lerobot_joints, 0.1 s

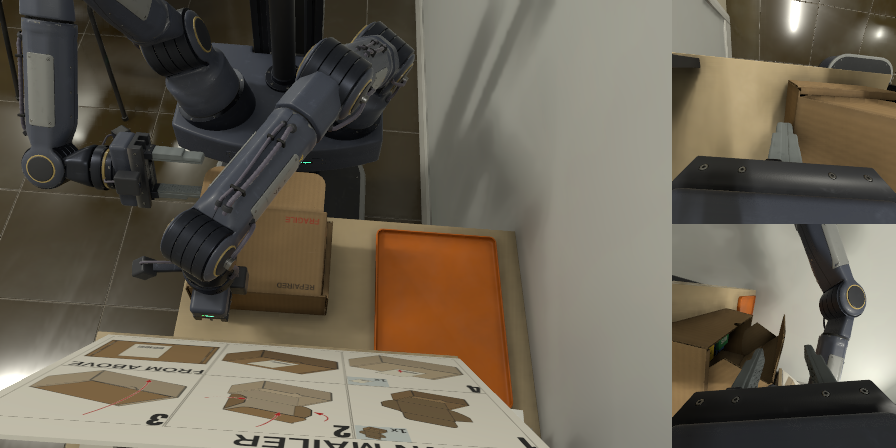R joints -7 25 -24 111 72 93 -69, 413 -89 173, 1 100 0, -35 0 94, 54. L joints -30 63 -6 39 -9 93 118, 574 -34 77, -11 0 -99, -99 0 11, 0. Torso joints 362. Base. Camera 896 111 890, -50 3 -87, -5 100 6
{"right_j1.pos": -6.5, "right_j2.pos": 24.7, "right_j3.pos": -24.5, "right_j4.pos": 110.6, "right_j5.pos": 72.3, "right_j6.pos": 93.2, "right_j7.pos": -68.8, "right_grip.pos": 49, "left_j1.pos": -30.0, "left_j2.pos": 62.6, "left_j3.pos": -6.3, "left_j4.pos": 38.7, "left_j5.pos": -9.4, "left_j6.pos": 93.2, "left_j7.pos": 118.1, "left_grip.pos": 0, "t1.pos": 361.9, "forward.pos": 0.0, "left.pos": 0.0, "turn_left.pos": 0.0}

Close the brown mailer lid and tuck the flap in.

{"right_j1.pos": -5.3, "right_j2.pos": 24.2, "right_j3.pos": -25.6, "right_j4.pos": 109.6, "right_j5.pos": 70.9, "right_j6.pos": 95.5, "right_j7.pos": -60.1, "right_grip.pos": 58, "left_j1.pos": -30.0, "left_j2.pos": 62.6, "left_j3.pos": -6.3, "left_j4.pos": 38.7, "left_j5.pos": -9.4, "left_j6.pos": 93.3, "left_j7.pos": 118.1, "left_grip.pos": 0, "t1.pos": 361.9, "forward.pos": 0.0, "left.pos": 0.0, "turn_left.pos": 0.0}
